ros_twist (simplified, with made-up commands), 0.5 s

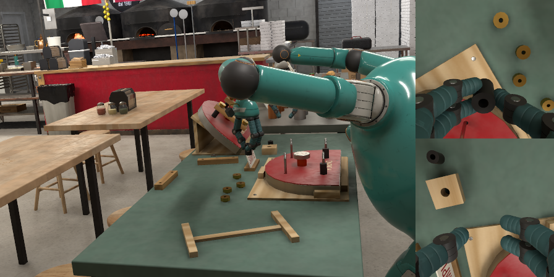R 552 -188 158, -2 1 -100, -93 -36 1, 31, tips 0 -25 145, 12 23 147, -12 24 147. L 398 264 154, 0 0 -100, 99 -12 0, 10, tips 0 15 145, 12 -11 146, -12 -12 146. Base. Camera -493 1427 522, 65 -72 -22, -75 -66 -8

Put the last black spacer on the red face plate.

right_twist: {linear: {x: 0.176, y: -0.084, z: -0.049}, angular: {x: -0.01, y: -0.02, z: 0.26}}
right_gripper: {position: 0.031}
right_thumb: {thumb_x: 0.000, thumb_y: 0.000, thumb_z: 0.000}
right_index: {index_x: 0.000, index_y: 0.000, index_z: 0.000}
right_middle: {middle_x: 0.000, middle_y: 0.000, middle_z: 0.000}
left_twist: {linear: {x: -0.081, y: -0.197, z: 0.027}, angular: {x: 0.00, y: 0.00, z: 0.00}}
left_gripper: {position: 0.000}
left_thumb: {thumb_x: 0.000, thumb_y: 0.000, thumb_z: 0.000}
left_index: {index_x: 0.000, index_y: 0.000, index_z: 0.000}
left_middle: {middle_x: 0.000, middle_y: 0.000, middle_z: 0.000}
cmd_vel: {linear: {x: 0.000, y: 0.000}, angular: {z: 0.000}}
